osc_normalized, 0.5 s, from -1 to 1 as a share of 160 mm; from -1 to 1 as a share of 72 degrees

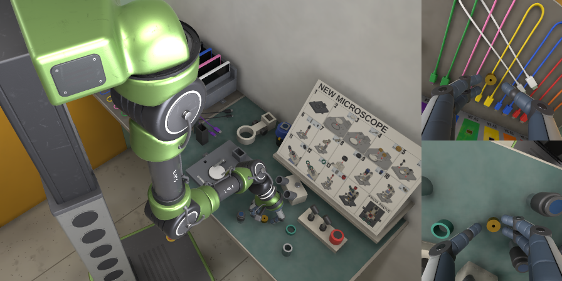R 402 -177 744, 0 0 -100, -60 80 0, 34, tips 0 -26 145, 12 25 147, -12 25 147. L 255 641 770, 0 0 -100, -60 80 0, 33, tips 0 26 146, 12 -24 146, -12 -25 147. Base. Camera -59 -692 1991, 28 56 -78, 89 -45 0

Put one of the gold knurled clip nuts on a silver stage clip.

[0.003, -0.001, 0.000, 0.000, 0.000, 0.000, 0.79, 0.000, 0.070, 0.000, 0.000, -0.080, 0.002, 0.000, -0.076, 0.003, 0.000, 0.000, 0.000, 0.000, 0.000, 0.000, 0.47, 0.000, 0.000, 0.000, 0.000, 0.000, 0.000, 0.000, 0.000, 0.000, 0.000, 0.000, 0.000]
